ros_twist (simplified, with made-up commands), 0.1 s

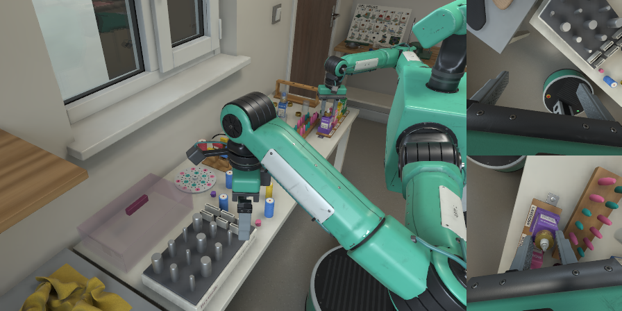R 370 -376 102, 0 1 -100, 93 36 0, 36. L 419 555 315, 1 2 -100, 35 -94 -1, 110. Base. Camera 255 1016 783, 31 -77 -56, -93 -38 0

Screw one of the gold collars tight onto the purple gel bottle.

right_twist: {linear: {x: -0.001, y: 0.000, z: 0.000}, angular: {x: 0.00, y: -0.08, z: 1.91}}
right_gripper: {position: 0.036}
left_twist: {linear: {x: 0.000, y: 0.000, z: 0.000}, angular: {x: 0.00, y: 0.00, z: 0.00}}
left_gripper: {position: 0.110}
cmd_vel: {linear: {x: 0.000, y: 0.000}, angular: {z: 0.00}}
